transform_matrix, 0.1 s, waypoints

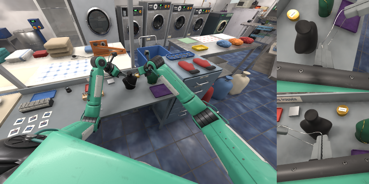R 698 185 1061, 47 56 -68, 76 -66 -1, 1. L 654 292 1049, 55 -47 -69, -65 -76 0, 0. Camera 133 25 1456, 67 20 -72, 29 -96 0
right matrix: 0.453 0.756 0.473 0.698 0.512 -0.655 0.555 0.185 0.730 -0.009 -0.684 1.061; gripper: 0.001
left matrix: 0.523 -0.648 0.554 0.654 -0.449 -0.762 -0.467 0.292 0.725 -0.004 -0.689 1.049; gripper: 0.000

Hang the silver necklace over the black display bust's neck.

right matrix: 0.453 0.756 0.473 0.714 0.512 -0.655 0.555 0.200 0.730 -0.009 -0.684 1.061; gripper: 0.005
left matrix: 0.523 -0.645 0.557 0.680 -0.443 -0.764 -0.469 0.311 0.728 -0.001 -0.685 1.049
